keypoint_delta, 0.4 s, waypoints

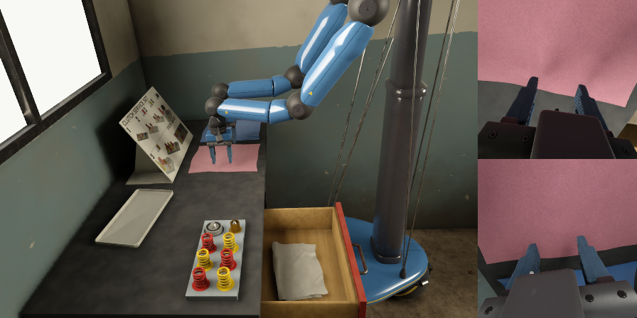R -119 703 1482, 0 100 0, -100 0 8, 56. L -133 703 1307, 0 100 0, 100 0 -8, 56. Base. Camera 1545, -5 48 88, 100 9 0

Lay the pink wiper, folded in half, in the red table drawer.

R503528503 L499528504499500501499500500 B500500500
